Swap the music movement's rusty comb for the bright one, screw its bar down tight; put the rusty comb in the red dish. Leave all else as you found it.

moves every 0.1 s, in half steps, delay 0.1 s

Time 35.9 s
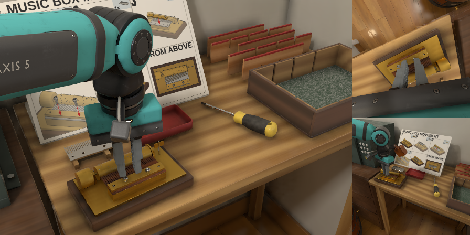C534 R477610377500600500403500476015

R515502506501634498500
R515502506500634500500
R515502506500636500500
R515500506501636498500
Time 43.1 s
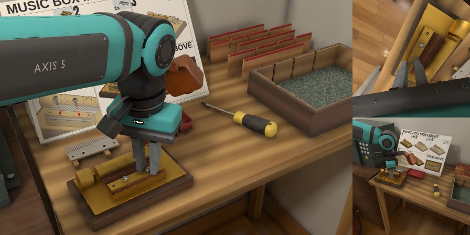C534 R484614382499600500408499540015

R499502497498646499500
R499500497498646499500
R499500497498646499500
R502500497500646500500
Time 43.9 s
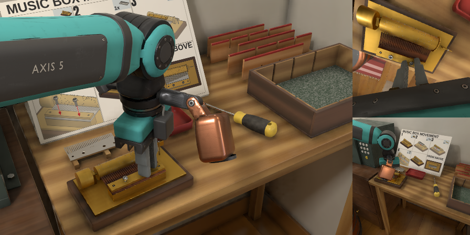C534 R484614381500600501548500588015

R501502498497646501500
R501502498499646502500
R501500498500646500500
R501500498500640500500
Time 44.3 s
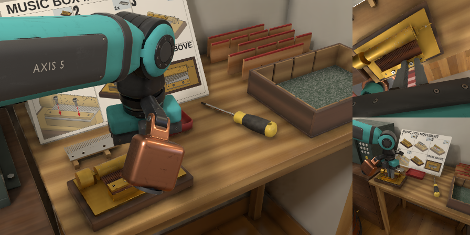C534 R484614382500600500597500523015

R501500498500600500500
R502502497499556502500
R502502497
hold
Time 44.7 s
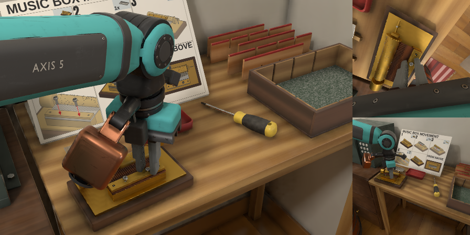C534 R484614382500600500595500469015

hold
hold
R501500498502452501485
R501500498502406501500
R501500498502368501500
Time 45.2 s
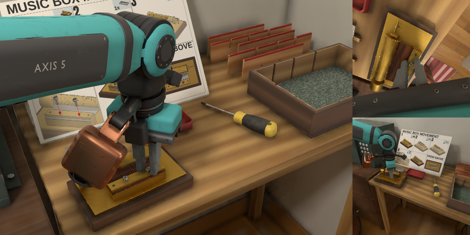C534 R484614382499600500596501472010

R501500498501356498500
R501500498501354498500
R501500498501354498500
R501500498503354499500
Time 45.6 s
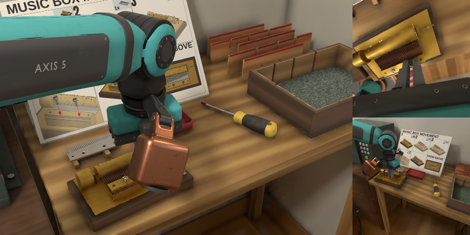C534 R484614382499600500588501547008

R502500497503354499500
R502500497503354499500
R501500498503354499500
R501500498503354499500
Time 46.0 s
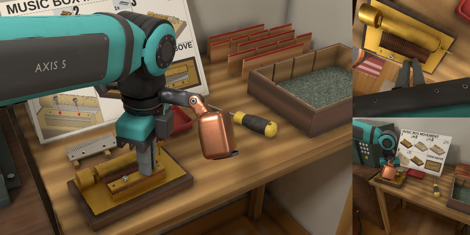C534 R484614382499600499524501597008

R501502498503354499500
R501502498503354499500
R501502498502352501500
R501502498502352501500
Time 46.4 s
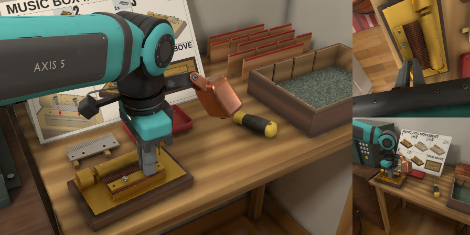C534 R484614382500600499445501583008

R501502498503354502500
R501502498503354502500
R501502498503354502500
R501502498502354501500
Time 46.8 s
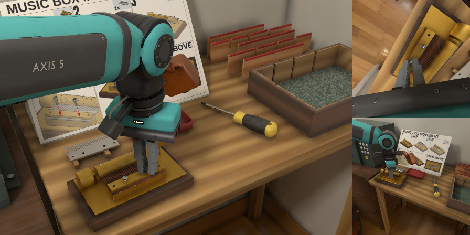C534 R484614382500600499403500525008

R501502498501354503500
R501502498501354503500
R501502498499354502500
R501502498502354501500
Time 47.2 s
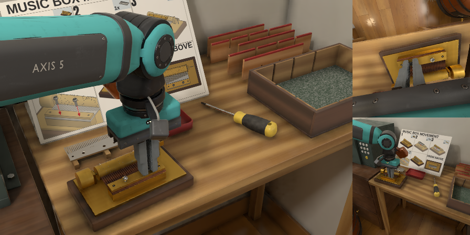C534 R484614382500600500416500445008

R501502498500354500500
R501502498502354501500
R501502498500354500500
R501502498500354500500
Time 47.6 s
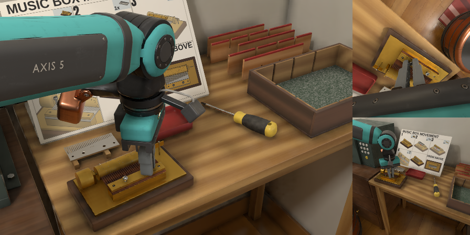C534 R484614382500600500485500401008

R501502498500368500514
R501502498500446500507
R501502498500536500500
R499500497497606501500
